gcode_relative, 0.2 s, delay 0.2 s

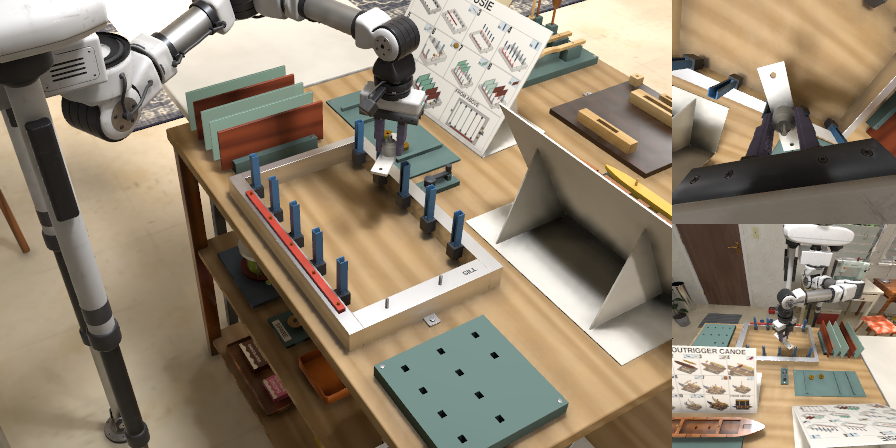R 707 -206 160, 0 1 -100, -63 78 0, 29. Base. Camera 12 -1184 992, 38 65 -65, 86 -51 0

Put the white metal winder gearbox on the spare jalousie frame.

G91 G1 X-22.6 Y-50.6 Z-1.3 A0.1 B0.1 C-7.8 S0.0
